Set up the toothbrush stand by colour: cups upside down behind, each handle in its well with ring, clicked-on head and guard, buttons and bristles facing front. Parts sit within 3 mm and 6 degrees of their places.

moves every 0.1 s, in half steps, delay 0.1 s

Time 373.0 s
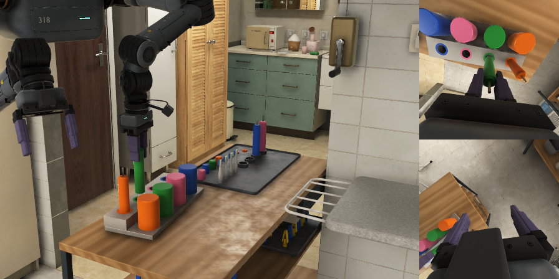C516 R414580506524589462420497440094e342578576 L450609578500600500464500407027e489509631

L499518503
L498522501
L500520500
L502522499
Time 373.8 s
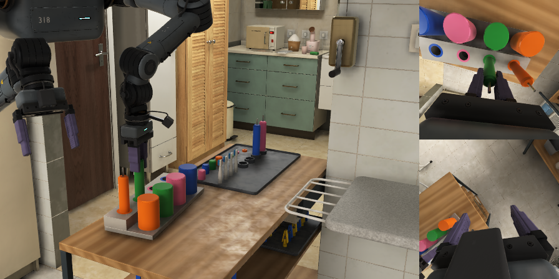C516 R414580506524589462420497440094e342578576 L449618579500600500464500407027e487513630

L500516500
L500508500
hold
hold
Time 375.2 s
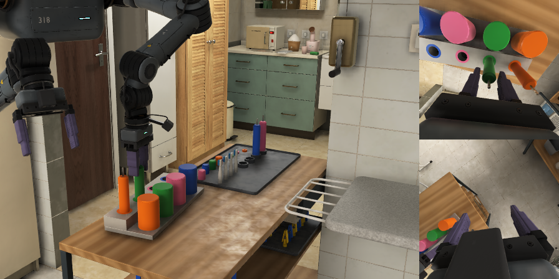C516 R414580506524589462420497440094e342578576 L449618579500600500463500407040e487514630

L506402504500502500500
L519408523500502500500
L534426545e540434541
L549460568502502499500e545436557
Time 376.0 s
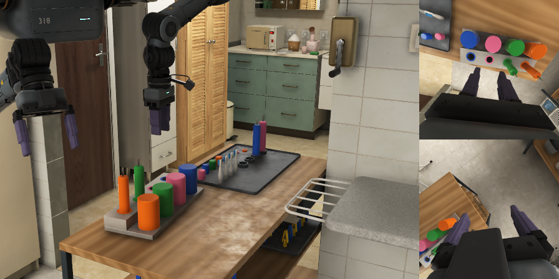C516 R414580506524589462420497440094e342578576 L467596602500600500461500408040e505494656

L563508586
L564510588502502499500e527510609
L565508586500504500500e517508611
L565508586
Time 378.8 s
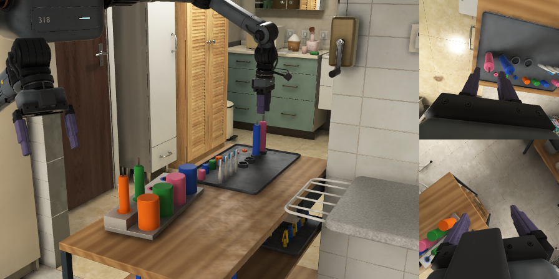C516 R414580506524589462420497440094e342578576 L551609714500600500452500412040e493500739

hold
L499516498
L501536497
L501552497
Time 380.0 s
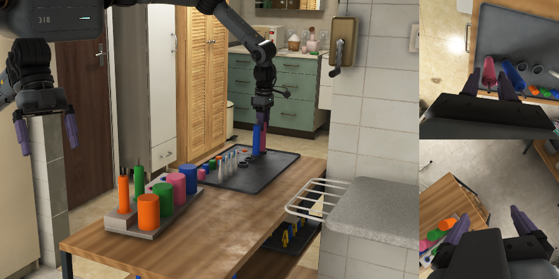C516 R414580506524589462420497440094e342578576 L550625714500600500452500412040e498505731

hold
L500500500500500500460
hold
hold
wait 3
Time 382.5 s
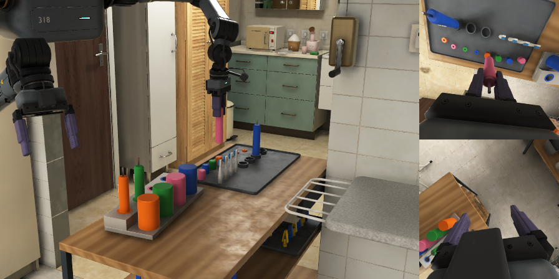C516 R414580506524589462420497440094e342578576 L506603676500600501457501410027e493500739

L443488407500498500500e553498412
L443490407500498500500e549502403
L442490406e544502394
L442490406500498500500e539500385
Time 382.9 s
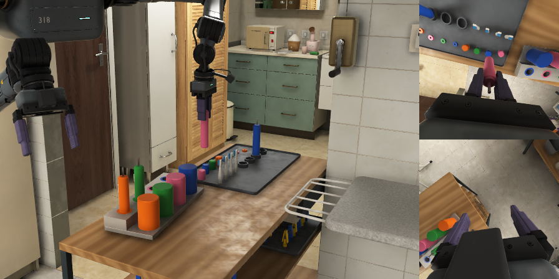C516 R414580506524589462420497440094e342578576 L491601653500600500459500409027e506500714

L443492407500496500500e530502382
L443494407e517506378
L442496406498498501500e509504378
L441498406499498503500
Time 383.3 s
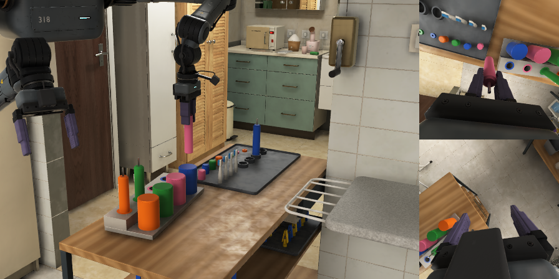C516 R414580506524589462420497440094e342578576 L479599632500600500460500408027e511501687

L442500406500498500500
L442506406500498500500e478502374
L443516407e469496378
L448522414498498501500e463502392
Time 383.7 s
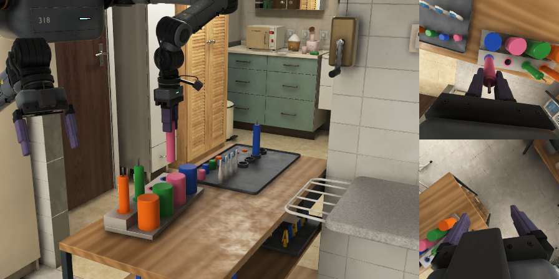C516 R414580506524589462420497440094e342578576 L466600612500600500462500407027e507501660

L458530434498496501500e467518422
L472534457e475526451
L488528477e485522475
L495520491
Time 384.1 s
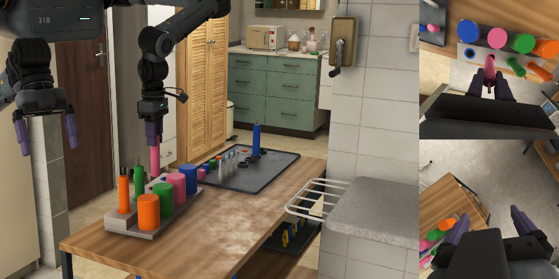C516 R414580506524589462420497440094e342578576 L458607599500600500464500407027e501506648

L499512498
hold
hold
hold
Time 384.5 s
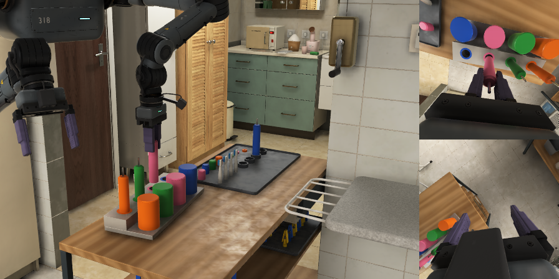C516 R414580506524589462420497440094e342578576 L457609598500600500464499407027e501507648

L500510500
L500520500502500499500
L500522500
L500520500
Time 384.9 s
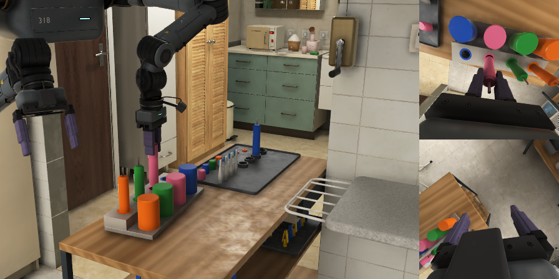C516 R414580506524589462420497440094e342578576 L457612598500600500464500407027e500508647

L500520500
L500524500
L500528500
L500530500
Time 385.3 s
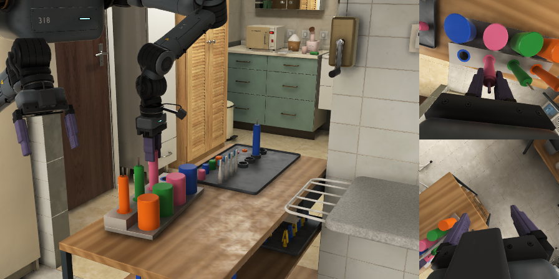C516 R414580506524589462420497440094e342578576 L458618598500600500464500407027e499512646

L500524500
L500516500
L500508500
hold
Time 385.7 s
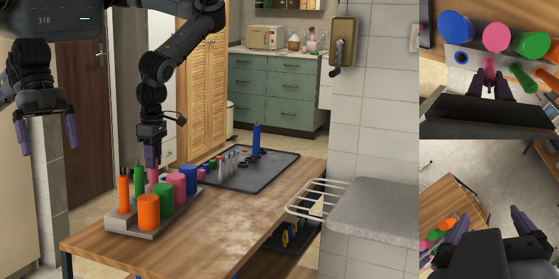C516 R414580506524589462420497440094e342578576 L457622598500600500464500407027e498515646

hold
L500500500500500500513
hold
hold
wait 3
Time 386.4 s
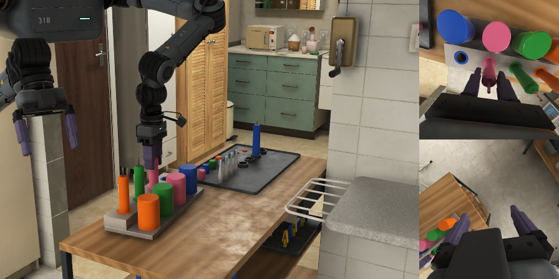C516 R414580506524589462420497440094e342578576 L457622598500600500464500407040e498515646

L500494500
L500472500
L502444499
L502416499500502500500
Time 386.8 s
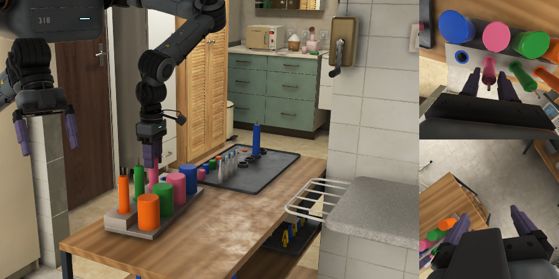C516 R414580506524589462420497440094e342578576 L457618598500600500464500407040e500511647

L504402505500504500500e518434515
L520408523
L538426544500502500500
L554462566
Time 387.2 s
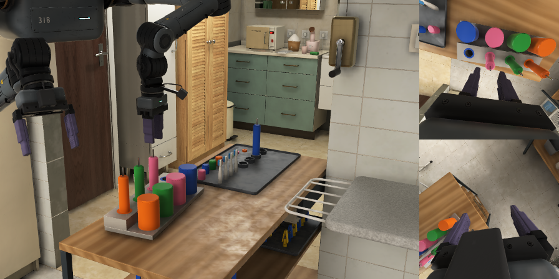C516 R414580506524589462420497440094e342578576 L460598601500600500462500408040e505499655

L565494579502502499500
L569508584502504499500
L569510584e520492609
L569510584500502500500e511492613
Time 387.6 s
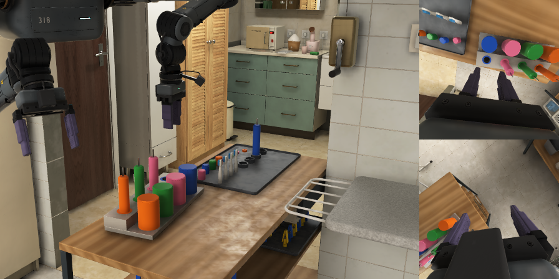C516 R414580506524589463420497440094e342578576 L473596616500600500460500408040e510497672

L569510584500502500500e504496611
L569510584
L570510582500504500500
L571510584
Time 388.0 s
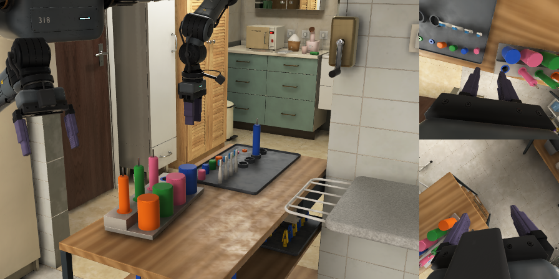C516 R414580506524589463420497440094e342578576 L490598637500600500459500409040e510497702

L569510584
L569510584502502499500
L568510582
L570508582500502500500
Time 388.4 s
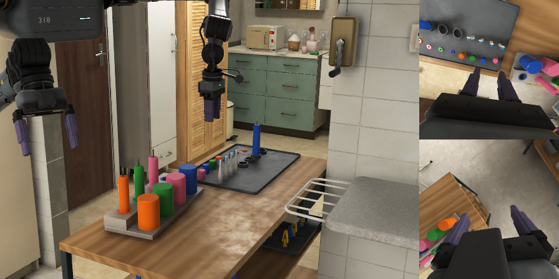C516 R414580506524589463420497440094e342578576 L505600655500600500457500410040e503498722

L569508584500504500500
L569510584
L568510582500502500500
L570508582500502500500
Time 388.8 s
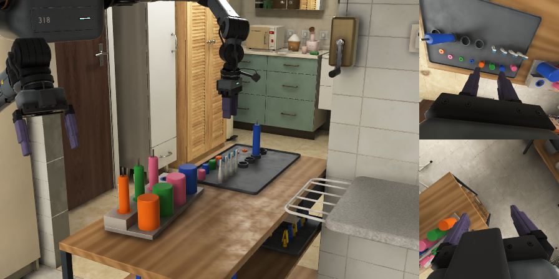C516 R414580506524589463420497440094e342578576 L518602672499600500455500411040e497499733

L570508582499502498500
L570510582499504498500
L568512580
L554512566502502499500
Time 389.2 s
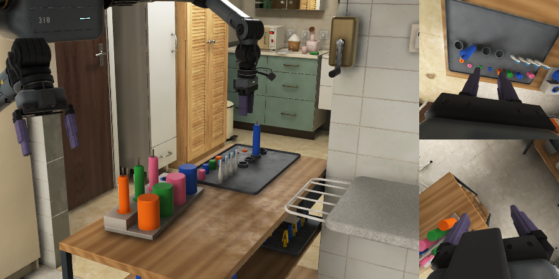C516 R414580506524589463420497440094e342578576 L534604690500600500453499412040e493500739

L540514548
L524516528
L513514514
L506508504
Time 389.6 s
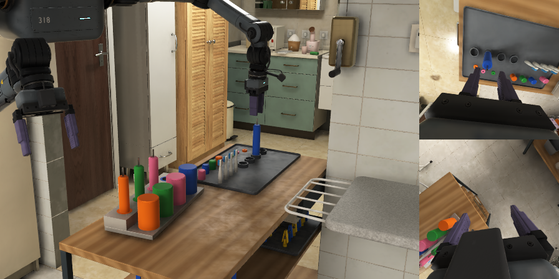C516 R414580506524589462420497440094e342578576 L543608701500600500452500412040e493500739

hold
hold
L498518501
L498538501
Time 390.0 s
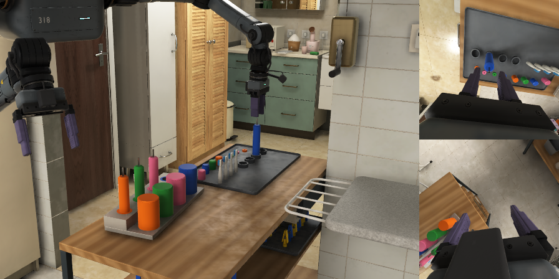C516 R414580506524589462420497440094e342578576 L544609702500600500452500412040e494501738

L497554499
L499558498
L500550500
L500536500
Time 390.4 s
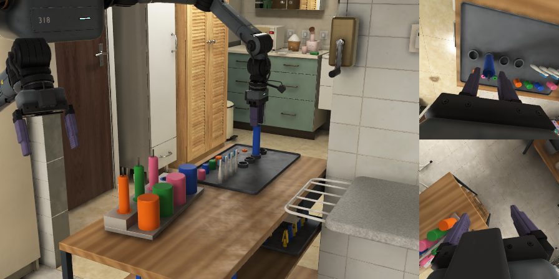C516 R414580506524589462420497440094e342578576 L543621702500600501452500412040e497503733

L500524500
L500514500
L501506502
hold
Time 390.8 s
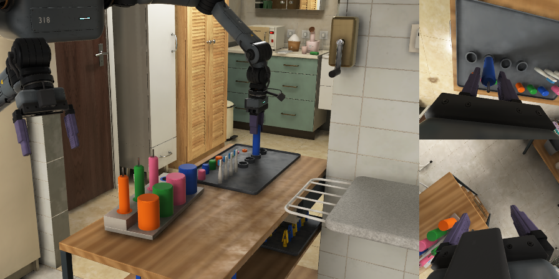C516 R414580506524589462420497440094e342578576 L543625702500600500452500412040e498505731

hold
L500500500500500500460
hold
hold
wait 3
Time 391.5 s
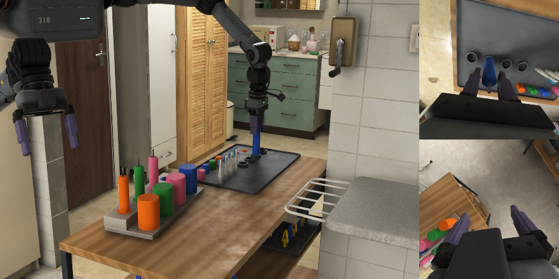C516 R414580506524589462420497440094e342578576 L543625702500600500452500412027e498505731

hold
hold
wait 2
L500472500
L496448493
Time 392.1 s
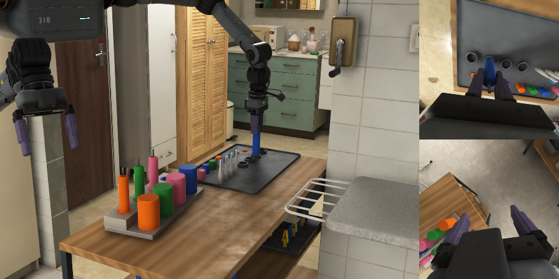C516 R414580506524589462420497440094e342578576 L543623702500600500452500412027e497504732

L472450467500498500500
L443468437500496500500
L427478423500496500500
L427484421
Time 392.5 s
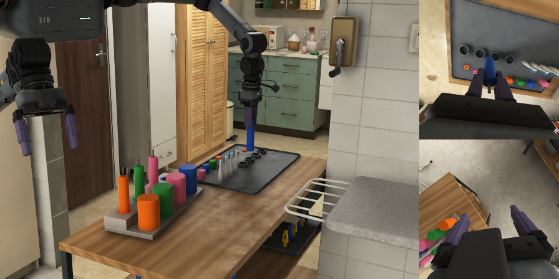C516 R414580506524589462420497440094e342578576 L535615692500600500454501411027e495502736

L427488421499496503500e515496482
L427490421
L429488421500496500500
L425490422
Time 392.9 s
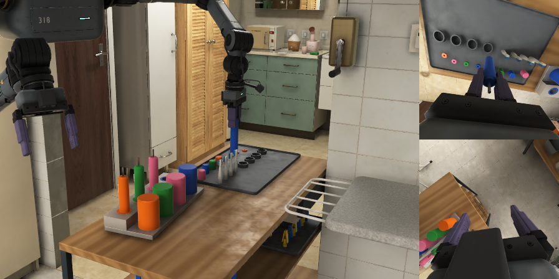C516 R414580506524589462420497440094e342578576 L517612673500600500457500410027e498501731

L425492422498498501500
L427492421498496501500
L427492421e532500428
L429490421501498502500
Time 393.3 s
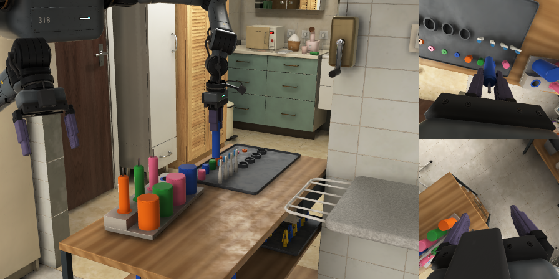C516 R414580506524589462420497440094e342578576 L500611656500600500459500409027e505503719

L429490421500496500500
L425494422
L427494421500498500500
L427494421501496502500
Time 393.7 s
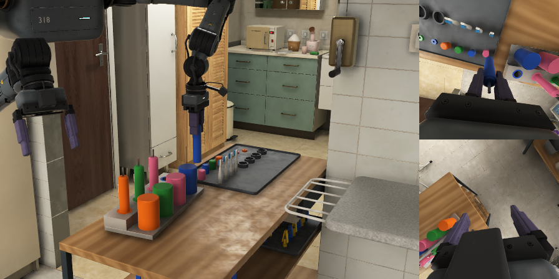C516 R414580506524589462420497440094e342578576 L484609638500600500460500408027e510505698

L427494421e504512389
L427496423498496501500e496508389
L443500437
L457502454
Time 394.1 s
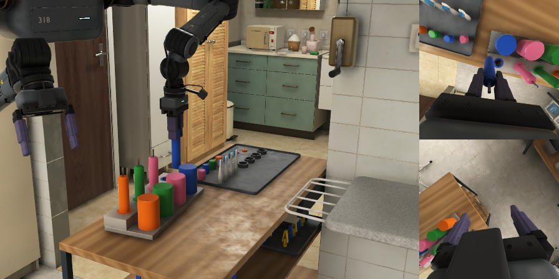C516 R414580506524589462420497440094e342578576 L471608624500600500463500407027e510507680

L471504472
L483506482
L493504492
hold
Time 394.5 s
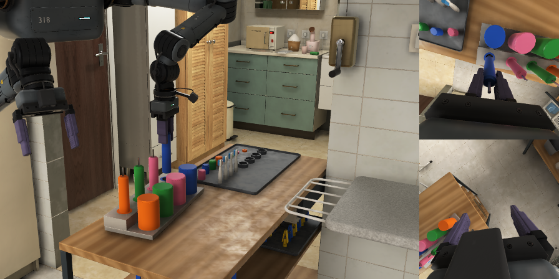C516 R414580506524589462420497440094e342578576 L465609618500600500463499407027e508509669

hold
hold
L502510499
L502520499
L500522500
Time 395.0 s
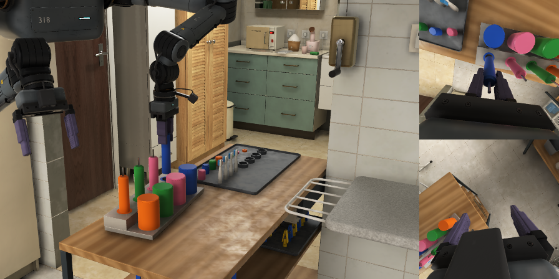C516 R414580506524589462420497440094e342578576 L465611618500600500463500407027e508511669

L500520500
L500522500
L500524500
L500528500500498500500
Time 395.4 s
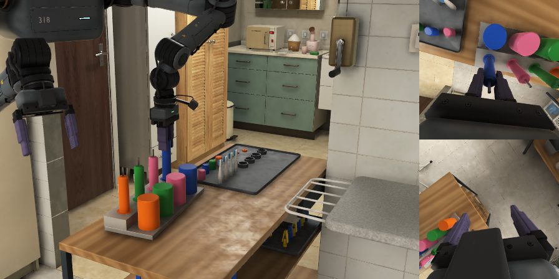C516 R414580506524589462420497440094e342578576 L465616618500600500463500407027e507514669

L500530500
L500524500
L500516500
hold
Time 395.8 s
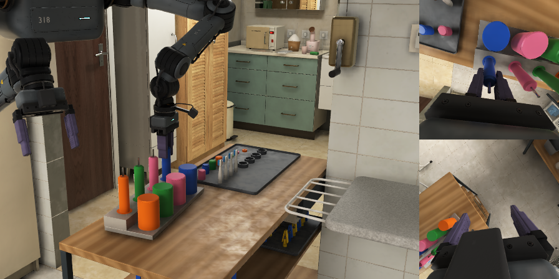C516 R414580506524589462420497440094e342578576 L465622618500600500464500407027e506517668

L500502500
L500500500
hold
L500500500500500500510
L500500500500500500509
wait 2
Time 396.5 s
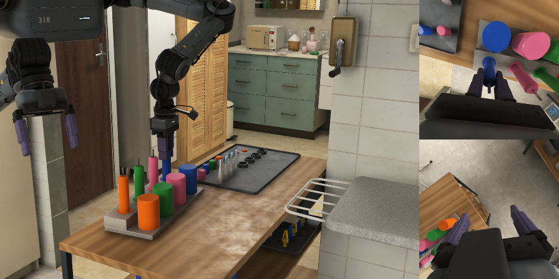C516 R414580506524589462420497440094e342578576 L465622618500600500464500407029e506517668

hold
hold
L500496500
L500474500500502500500
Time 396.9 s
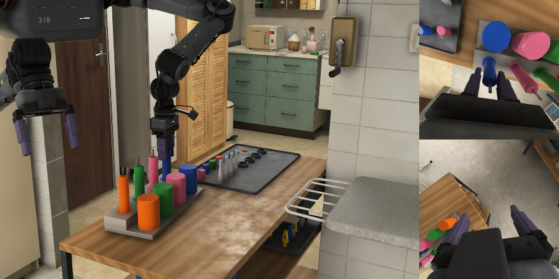C516 R414580506524589462420497440094e342578576 L465622618500600500464500407036e506517668

L500446500
L502418499e512446504
L504404505502502499500
L517416526502504499500
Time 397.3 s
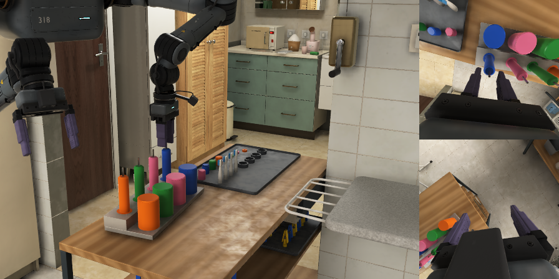C516 R414580506524589462420497440094e342578576 L466606618500600500462500407036e509507669

L533442548e516438560
L546480567501502502500e511458583
L552516577e505494600
L552536584500502500500e498516611
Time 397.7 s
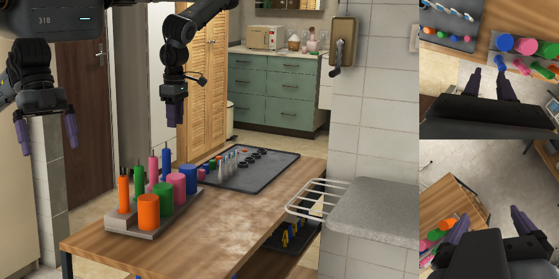C516 R414580506525589462420497440094e342579576 L473599629500600500461500408036e511499681

L556538584e489518611
L558536584500504500500
L556536582
L554538583500502500500
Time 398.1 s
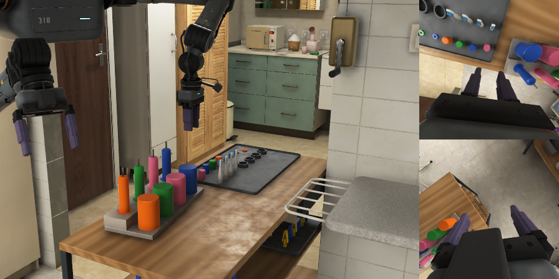C516 R414580506524589463420497440094e342578576 L487608650499600500459499409036e507503711

L556538582
L558536582500502500500
L556536582500504500500
L554536583
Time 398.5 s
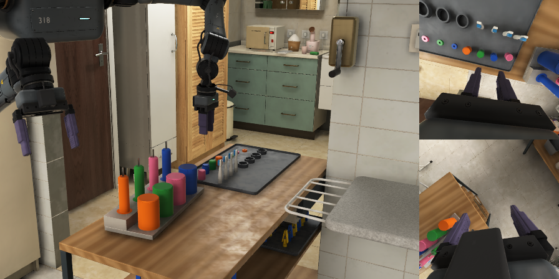C516 R414580506524589463420497440094e342578576 L499617668499600500457499410036e500503728

L555536581499502498500
L557536580501504497500
L556536582
L555536581500502500500
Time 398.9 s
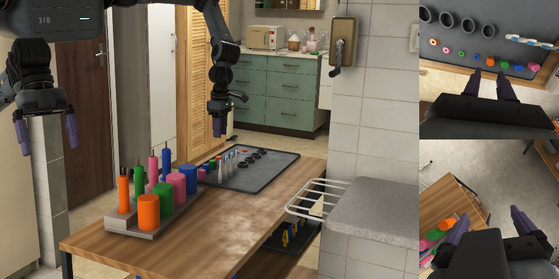C516 R414580506524589462420497440094e342578576 L511625686500600500455500411036e494503737

L556536582500502500500
L555536581
L556536582500502500500
L556536582
